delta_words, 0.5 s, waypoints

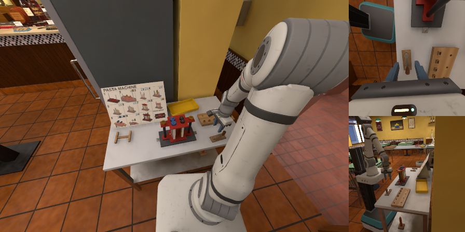R 263 575 420, 0 100 0, -31 0 95, 42. Base. Camera 721, 0 75 66, 100 0 0

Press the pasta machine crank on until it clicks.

R right 11 down 49 near 1 cw 4 B500500500
